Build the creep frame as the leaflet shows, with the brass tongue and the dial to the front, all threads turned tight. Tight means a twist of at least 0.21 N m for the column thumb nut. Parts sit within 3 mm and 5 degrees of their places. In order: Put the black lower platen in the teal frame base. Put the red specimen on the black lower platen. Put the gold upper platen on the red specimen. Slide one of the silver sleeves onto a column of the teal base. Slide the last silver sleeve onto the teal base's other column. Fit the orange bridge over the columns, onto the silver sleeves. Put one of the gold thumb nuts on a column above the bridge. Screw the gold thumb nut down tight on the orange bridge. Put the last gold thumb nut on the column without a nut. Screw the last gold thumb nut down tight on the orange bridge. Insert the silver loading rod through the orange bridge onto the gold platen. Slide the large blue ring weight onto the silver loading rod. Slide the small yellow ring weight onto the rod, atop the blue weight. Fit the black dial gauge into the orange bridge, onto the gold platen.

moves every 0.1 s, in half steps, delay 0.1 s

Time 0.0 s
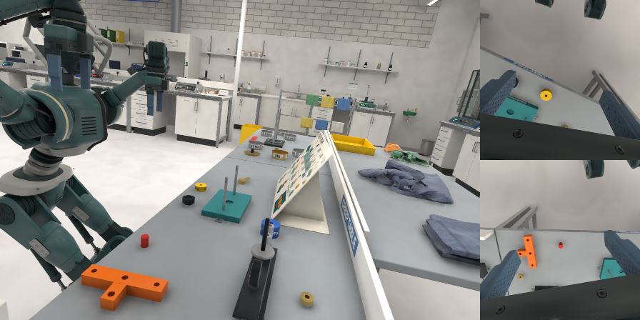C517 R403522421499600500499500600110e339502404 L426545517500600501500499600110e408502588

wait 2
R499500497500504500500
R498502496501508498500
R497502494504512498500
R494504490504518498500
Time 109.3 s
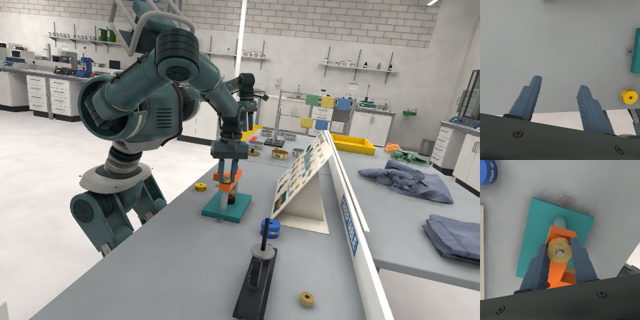C517 R498586463499600500404499471028e467497403 L517560562515599492451500413048e471527628

R502500501501514498500
R502500501501510498500
hold
hold
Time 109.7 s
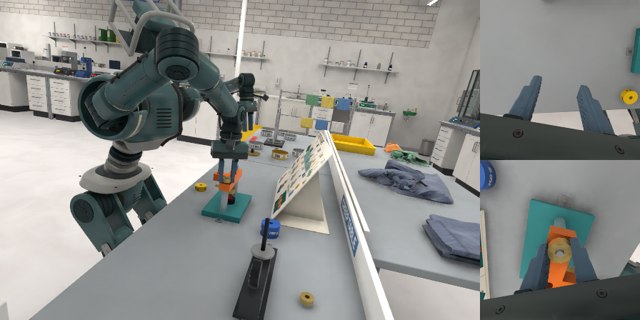C517 R498586463499600500403500477027e467496404 L517560562515599492451500413048e471527628

hold
hold
R502500501500502500515
hold
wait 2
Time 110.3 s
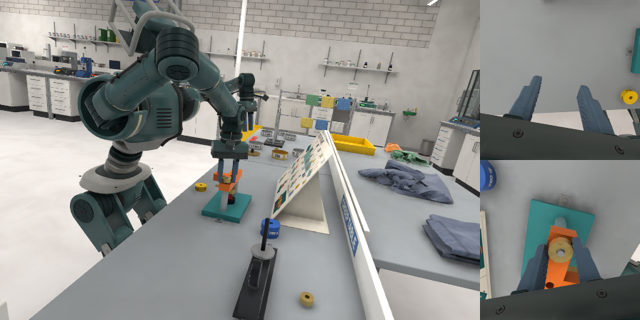C517 R498586463500600500402500478037e467496404 L517560562515599492451500413048e471527628

hold
hold
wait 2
R500472500
R501446494
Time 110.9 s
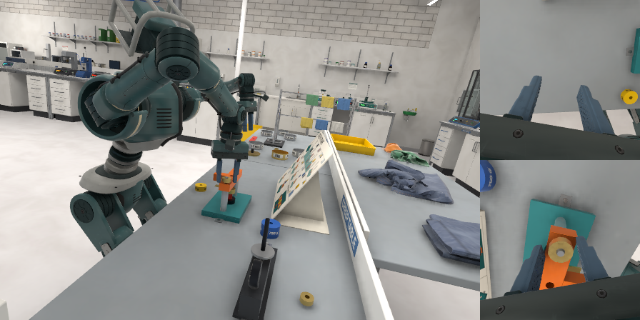C517 R498586463500600500402500478042e467496404 L517560562515599492451500413048e471527628

R513436473498494499500e466476483
R528442447496488500503
R542462420494484499500
R552484403492480498500
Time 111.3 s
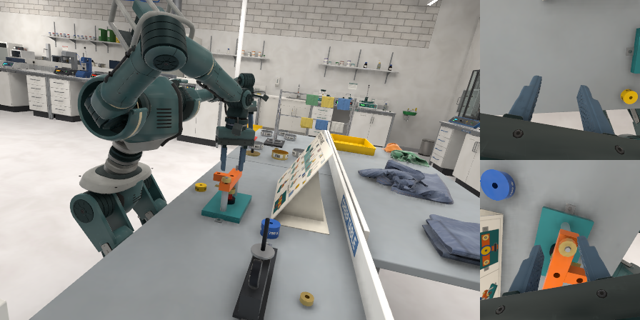C517 R502573455500600498404500472045e460492400 L517560562515599492451500413048e471527628

R556494396490478497500
R556496396490478497500
R555496398491478495500
R556496396491478495503
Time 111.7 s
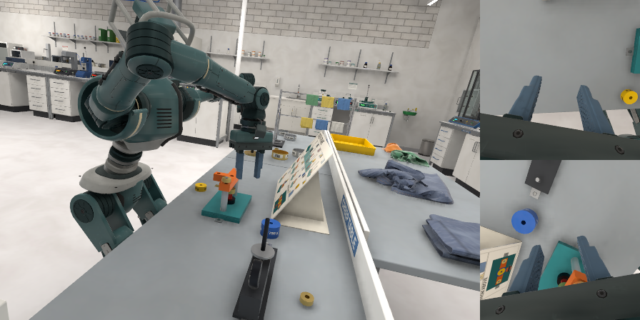C517 R514571433503600493409500457045e456497392 L517560562515599492451500413048e471527628

R556496396491478495500
R559496395491478495500e497516489
R558498397491478495500e502516492
R556498399492478493500e502518492
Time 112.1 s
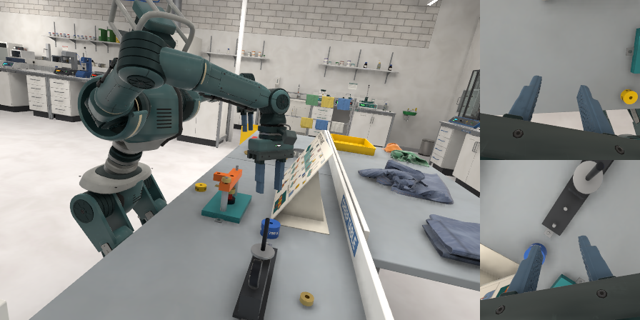C517 R527570411508599488418500443048e454501388 L517560562515599492451500413048e471527628

R558498397492478493500
R556502399492478493503
R557510401492478493500
R555526405492480493500
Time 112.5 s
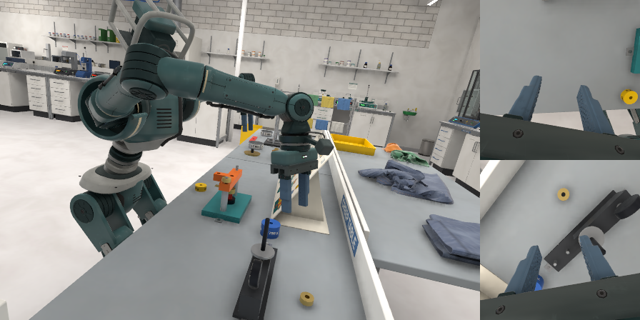C517 R537570392513598486427500432051e456506387 L517560562515599492451500413048e471527628

R545558427494484494500
R532588449496488495500
R519600472498492496500
R510592490
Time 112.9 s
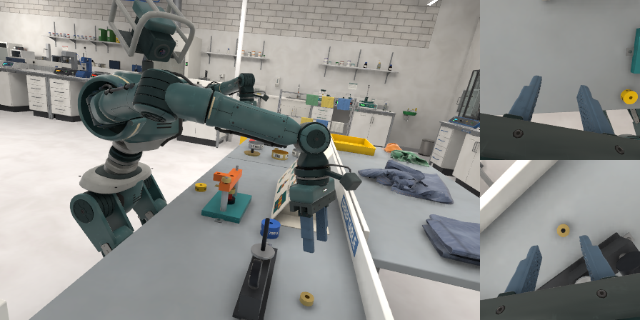C517 R547582375519597484435500424051e462517388 L517560562515599492451500413048e471527628

R504570500
R501548503
R501526503
R502510501
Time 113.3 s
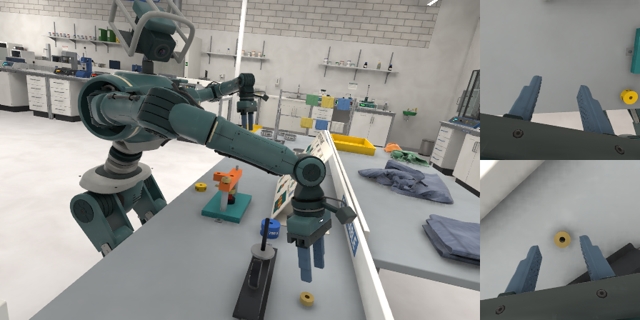C517 R548599374520597484437500423051e465524388 L517560562515599492451500413048e471527628

hold
hold
R499522502
R499544502
R498558499
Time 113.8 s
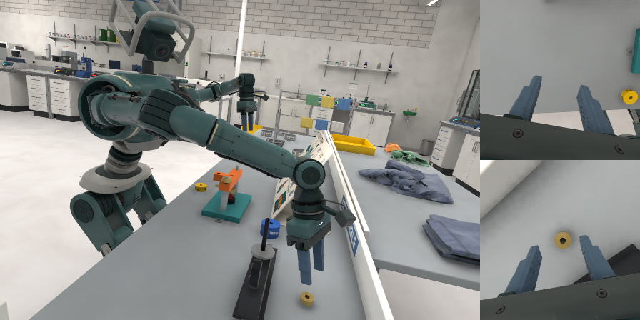C517 R548600374520597484437500423051e465526388 L517560562515599492451500413048e471527628

R500558500
R500550500
R500538500
R500522500
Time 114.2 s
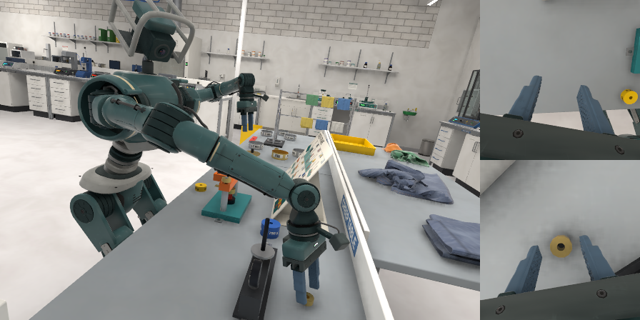C517 R548612374520597484437500423051e467532389 L517560562515599492451500413048e471527628

hold
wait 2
R500500500500500500471
hold
hold
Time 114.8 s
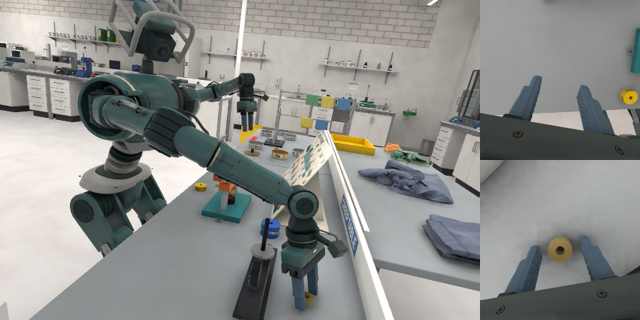C517 R548615374520597484437500423051e467534390 L517560562515599492451500413048e471527628

hold
hold
hold
R500484500e498482499 Le501500498
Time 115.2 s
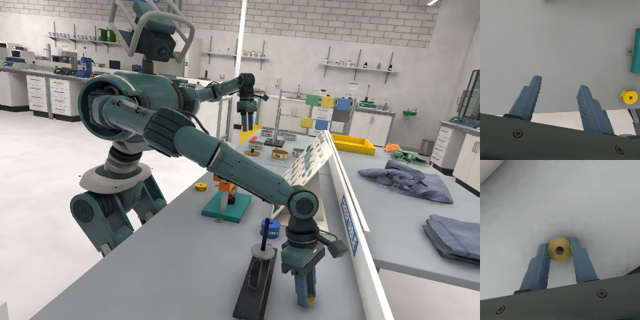C517 R548615374520597484437500423028e467534390 L517560562515599492451500413048e471527628

R498454499
R500420504
R496394511500498500500
R489388531500496500500
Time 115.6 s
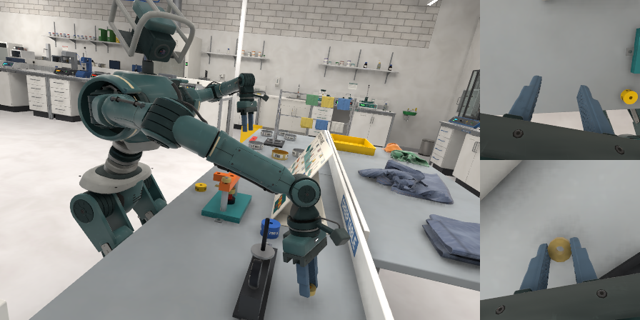C517 R548606374520597484436500423027e466528389 L517560562515599492451500413048e471527628

R480398558500494500500
R473418582500490500500
R470432600500488500500
R465448609502486501500e484452504
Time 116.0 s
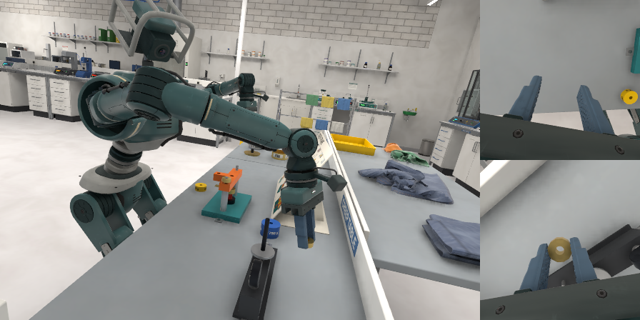C517 R545586383521596484439500420027e459514386 L517560562515599492451500413048e471527628

R465460612502486501500
R463466615502486501500
R463468620500486500500
R462472617499486502500
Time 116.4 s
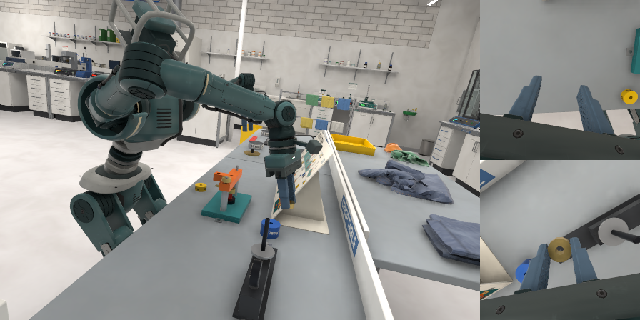C517 R537575406523596487448501415027e456505387 L517560562515599492451500413048e471527628

R463478620501486503500
R463482620502484501500e518468536
R461488619500484500500e522468543
R460492620500486500500e527472548
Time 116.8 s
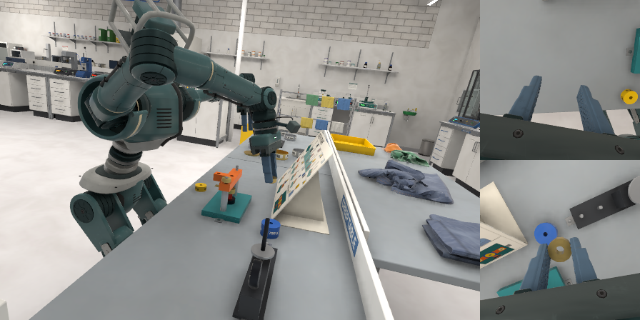C517 R529570431523597489457500410027e458498393 L517560562515599492451500413048e471527628

R463496620502486501500e532476553
R463500620502486501500
R462506621502486501500
R460510620500484500500
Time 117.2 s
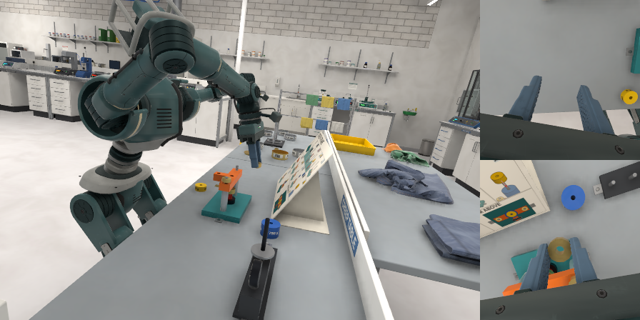C517 R520568457524597491467500406027e465493405 L517560562515599492451500413048e471527628

R461512619500484500500
R463514612502486501500
R468520604502488501500
R474526580501490498500
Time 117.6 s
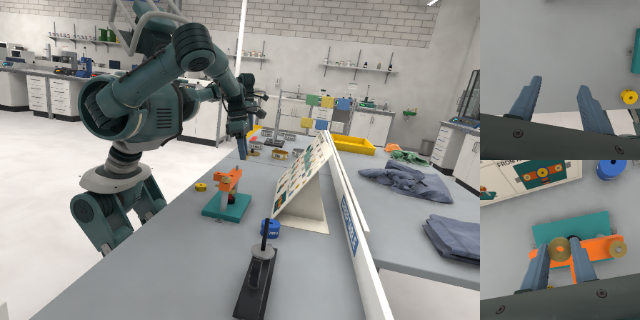C517 R511570482525597494478500403027e473491422 L517560562515599492451500413048e471527628

R485532547501494498500e516504544
R493526519e509506524
R499514506e505504507
Re500502500
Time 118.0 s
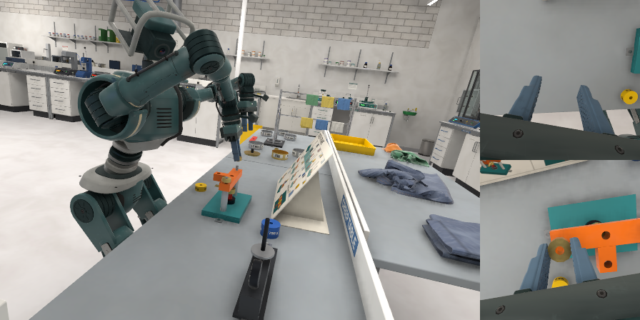C517 R506577497526597496484500401027e477492432 L517560562515599492451500413048e471527628

hold
hold
hold
hold
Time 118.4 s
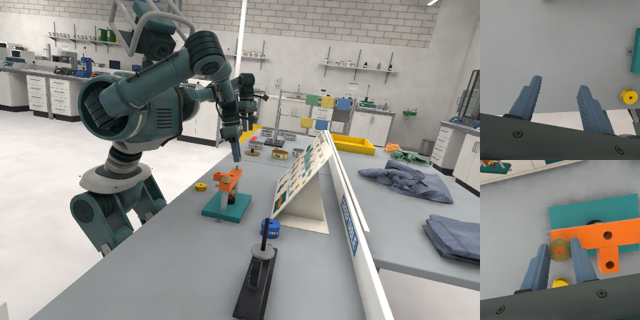C517 R506577497526597496483500401027e477492432 L517560562515599492451500413048e471527628

R501504498
R501510498
R501512498499500502500
R501510498
R501510498
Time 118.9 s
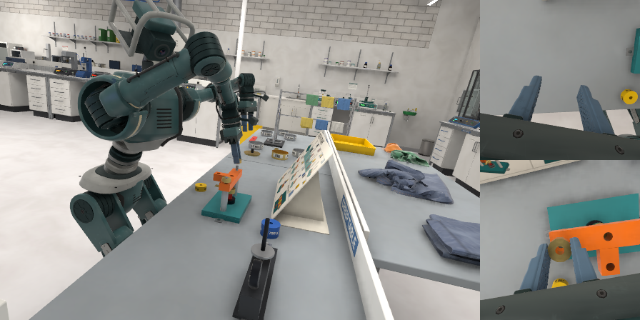C517 R507579497525597496483500401027e478493433 L517560562515599492451500413048e471527628

R500512500
R500512500
R500512500
R500512500
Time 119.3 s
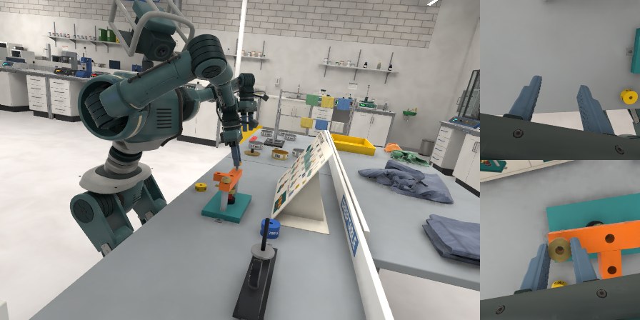C517 R507581496525597496483500401027e478494433 L517560562515599492451500413048e471527628

R500510500
R500510500
R500510500
R500500500
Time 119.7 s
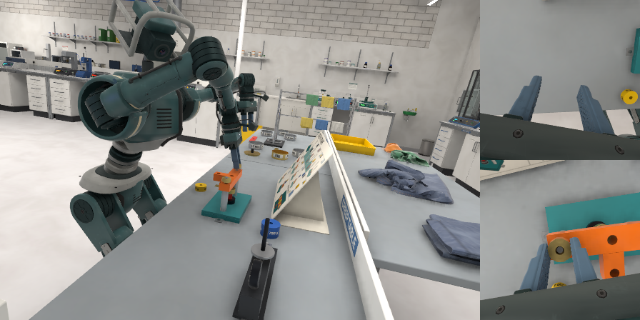C517 R507584497525597496483500401027e479495434 L517560562515599492451500413048e471527628

hold
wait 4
R500500500500500500517
hold
hold
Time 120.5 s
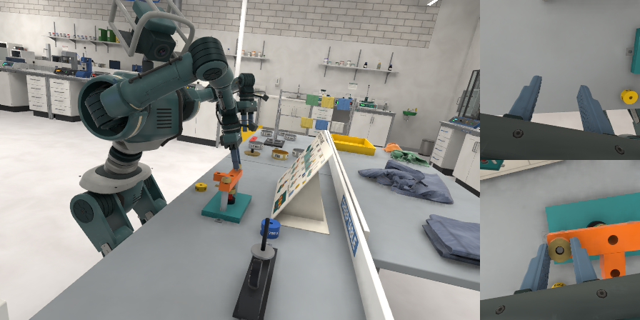C517 R507584497525597496483500401028e479495434 L517560562515599492451500413048e471527628

hold
hold
R500500500501488503500
R499500502500470504500
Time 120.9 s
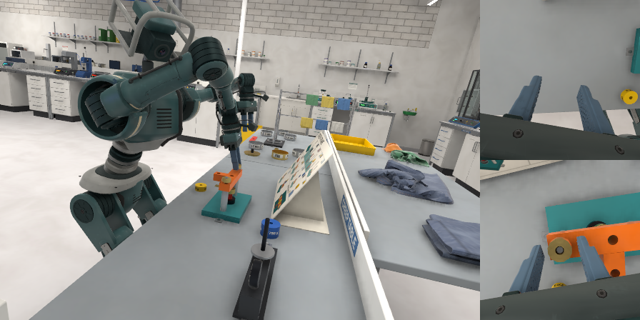C517 R507584497525597496483500401044e479495434 L517560562515599492451500413048e471527628

R499502502499448509500
R499502502497428512500
R501502503496416514500
R499502502495412513500
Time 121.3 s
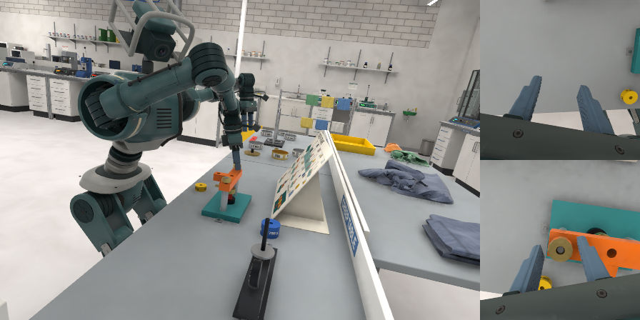C517 R507584497519598503520499402044e480500428 L517560562515599492451500413048e471527628

R498502499492412514500
R498502499489412512500
R499500497490416510500
R499500497490426506500
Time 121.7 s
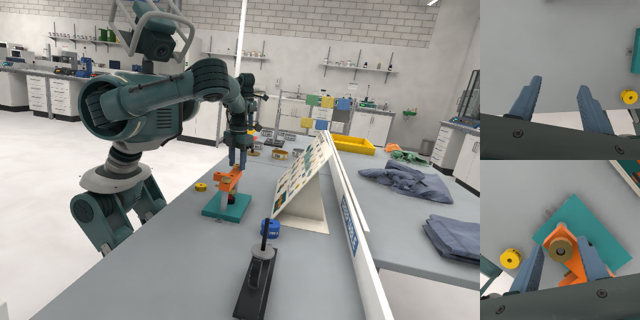C517 R506584497507600506569500428044e483508424 L517560562515599492451500413048e471527628

R501500498491444504500
R501502498492460502500
R501502498496476502500
R500500500500490500500
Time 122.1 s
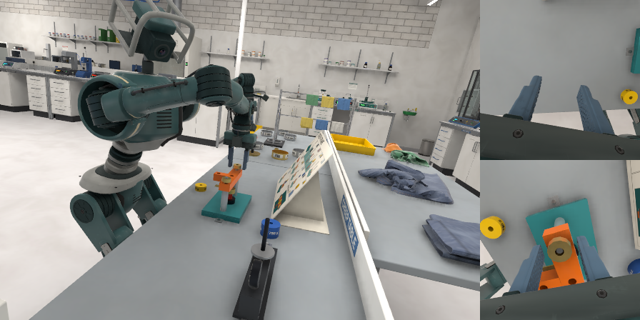C517 R506584497500600500596500472044e485511426 L517560562515599492451500413048e471527628

hold
hold
R500500500500500500492
hold
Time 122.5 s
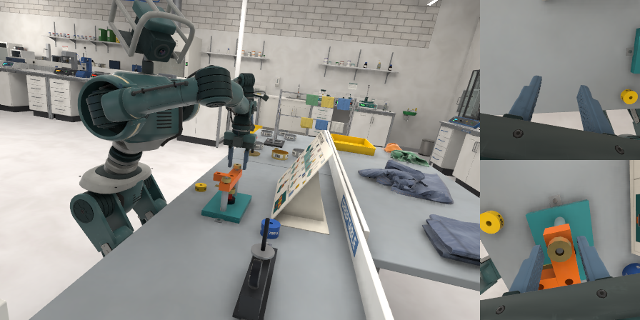C517 R506584497500600500597500477044e485511426 L517560562515599492451500413048e471527628

R499500502500500500481
hold
hold
hold
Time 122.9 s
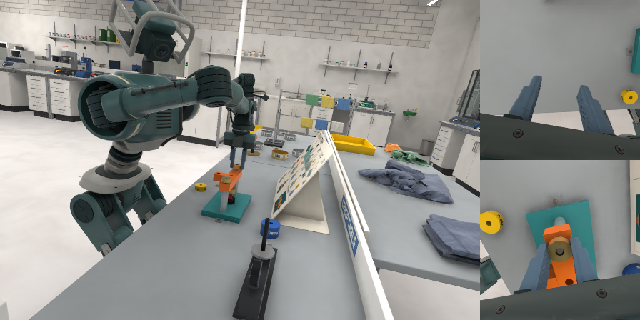C517 R506584497500600500597500477028e485511426 L517560562515599492451500413048e471527628

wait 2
R499500502500548500500e497484510
R499500502500596500500
R499500502500616500500
R499500502502618501500
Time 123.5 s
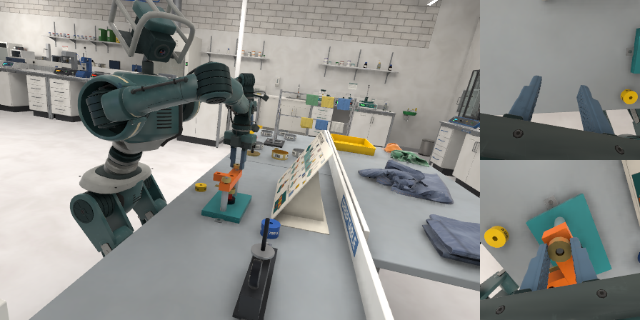C517 R506584497500600500584500446027e484508428 L517560562515599492451500413048e471527628

R499500502502618501500e492470514
R501500503500616500500
R501500503500618500500
R501500503503616499500
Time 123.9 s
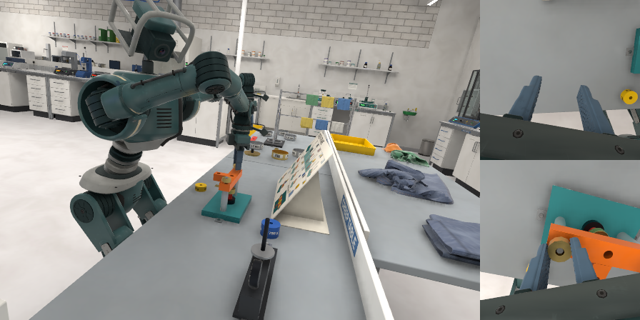C517 R506584497500600500523500403027e482502431 L517560562515599492451500413048e471527628

R501500503503618499500
R501500503500616500500
R499500502500616500500
R499500502503618499500e480464526
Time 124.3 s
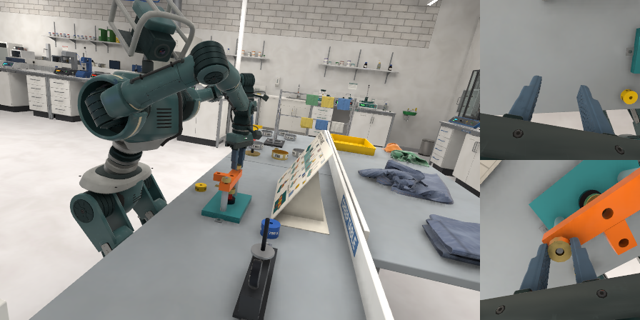C517 R506584497500600500440500420027e480497434 L517560562515599492451500413048e471527628

R499500502503618499500
R499500502500608500512
R499500502500570500500
hold
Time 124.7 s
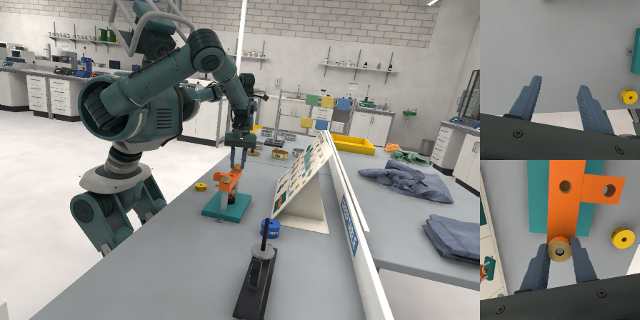C517 R507585497500600500400500503027e476490440 L517560562515599492451500413048e471527628

hold
R501498498500500500500
hold
hold
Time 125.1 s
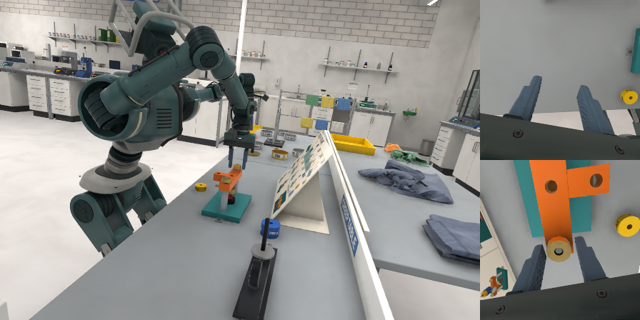C517 R506585497500600500401500514039e476489441 L517560562515599492451500413048e471527628

hold
R500500500500450500500
R500502500500402500500
R501502498500386500500
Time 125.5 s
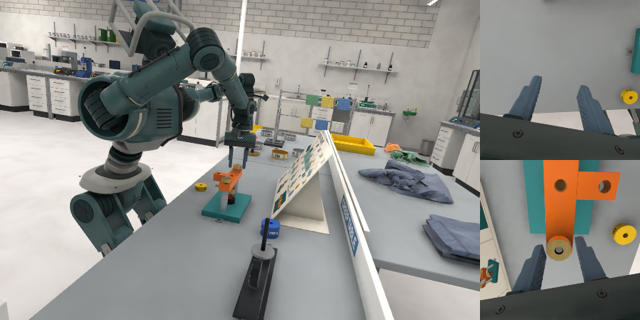C517 R506584497500600500401500490039e476490440 L517560562515599492451500413048e471527628

R501500498498382499500
R500500500498380499500
R500502500498380499500
R500500500500382500500
